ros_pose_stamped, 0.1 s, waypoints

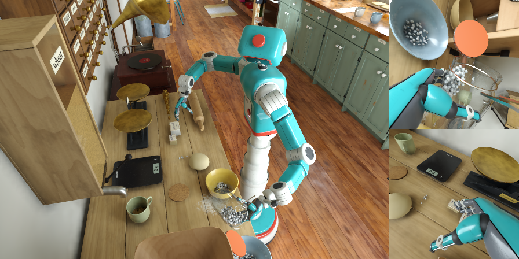R 362 -87 150, -32 54 -78, 92 -1 -39, 63, tips 10 -8 81, 14 69 82, 3 70 83, -8 70 80, -19 69 68. L 274 459 154, 94 -18 30, -35 -47 81, 63, tips 13 9 81, 13 -73 80, 1 -71 83, -8 -69 81, -19 -61 71. Camera 446 901 890, -10 -76 -64, -98 17 -5
right_pose: {position: {x: 0.3624, y: -0.0872, z: 0.1499}, orientation: {x: -0.707, y: -0.623, z: -0.063, w: 0.329}}
right_gripper: {position: 0.0634}
right_thumb: {thumb_x: 0.0099, thumb_y: -0.0076, thumb_z: 0.0813}
right_index: {index_x: 0.0139, index_y: 0.0694, index_z: 0.0821}
right_middle: {middle_x: 0.0026, middle_y: 0.0699, middle_z: 0.0827}
right_ring: {ring_x: -0.0083, ring_y: 0.0701, ring_z: 0.0803}
right_little: {little_x: -0.0186, little_y: 0.0686, little_z: 0.0676}
left_pose: {position: {x: 0.2739, y: 0.4590, z: 0.1544}, orientation: {x: 0.542, y: 0.240, z: 0.664, w: 0.456}}
left_gripper: {position: 0.0634}
left_thumb: {thumb_x: 0.0134, thumb_y: 0.0088, thumb_z: 0.0808}
left_index: {index_x: 0.0127, index_y: -0.0727, index_z: 0.0804}
left_middle: {middle_x: 0.0013, middle_y: -0.0712, middle_z: 0.0828}
left_ring: {ring_x: -0.0085, ring_y: -0.0695, ring_z: 0.0807}
left_little: {little_x: -0.0186, little_y: -0.0614, little_z: 0.0712}

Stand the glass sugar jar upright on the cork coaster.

right_pose: {position: {x: 0.3623, y: -0.0874, z: 0.1499}, orientation: {x: -0.707, y: -0.623, z: -0.063, w: 0.329}}
left_pose: {position: {x: 0.2755, y: 0.4547, z: 0.1524}, orientation: {x: 0.571, y: 0.211, z: 0.669, w: 0.426}}
left_gripper: {position: 0.0567}
left_thumb: {thumb_x: 0.0126, thumb_y: -0.0424, thumb_z: 0.0742}
left_index: {index_x: 0.0129, index_y: -0.0390, index_z: 0.0829}
left_middle: {middle_x: 0.0027, middle_y: -0.0501, middle_z: 0.0824}
left_ring: {ring_x: -0.0076, ring_y: -0.0628, ring_z: 0.0820}
left_little: {little_x: -0.0182, little_y: -0.0595, little_z: 0.0717}
